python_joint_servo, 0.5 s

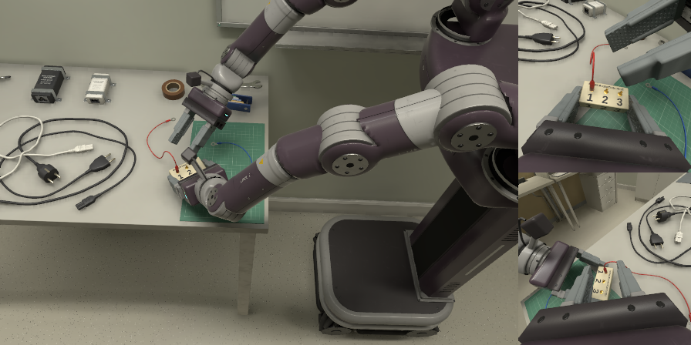R joints -5 63 39 42 -77 -39 -137, 653 -3 94, 52 66 -55, 79 -61 1, 44. L joints -2 81 27 37 -86 -42 -135, 642 25 20, 45 -68 -59, -83 -55 1, 79. Torso joints 770. Camera 513 578 834, -3 -57 -82, -100 -1 5
right.servo_j([-0.083, 1.094, 0.689, 0.729, -1.349, -0.679, -2.394])
right.gripper.move(0.044)
left.servo_j([-0.027, 1.413, 0.472, 0.646, -1.503, -0.730, -2.350])
left.gripper.move(0.079)
torso.move(0.770)

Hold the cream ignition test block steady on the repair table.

right.servo_j([-0.103, 1.319, 0.635, 0.547, -1.232, -0.734, -2.463])
right.gripper.move(0.021)
left.servo_j([-0.027, 1.413, 0.471, 0.646, -1.504, -0.730, -2.348])
left.gripper.move(0.069)
